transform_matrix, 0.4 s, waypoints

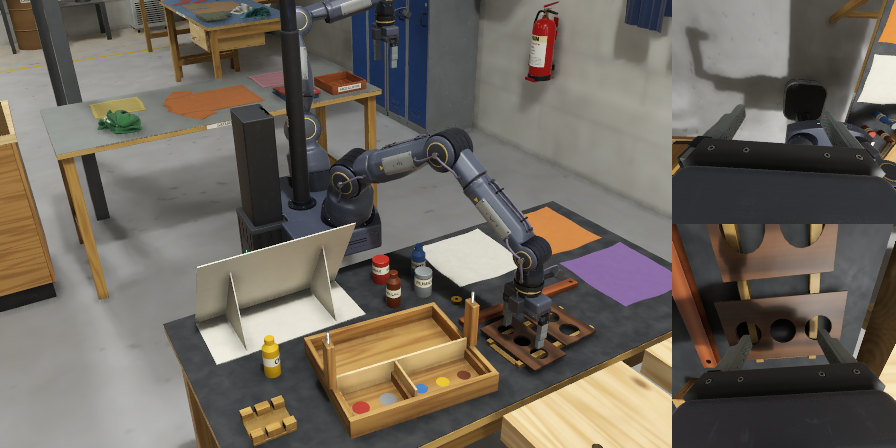R 270 -716 50, 0 0 -100, 12 -99 0, 96. L 408 272 483, 0 0 -100, 0 -100 0, 110. Base. Camera -620 -1711 1060, 33 81 -48, 92 -40 -4
right matrix: 0.992 0.124 0.002 0.270 0.124 -0.992 -0.002 -0.716 0.001 0.002 -1.000 0.050; gripper: 0.096
left matrix: 1.000 0.000 -0.002 0.408 0.000 -1.000 0.000 0.272 -0.002 0.000 -1.000 0.483; gripper: 0.110
base: 0.000 0.000 0.000

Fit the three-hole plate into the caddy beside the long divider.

right matrix: 0.993 0.115 0.001 0.272 0.115 -0.993 -0.001 -0.715 0.000 0.001 -1.000 0.023
left matrix: 1.000 0.000 -0.001 0.408 0.000 -1.000 0.000 0.272 -0.001 0.000 -1.000 0.483
base: 0.000 0.000 0.001
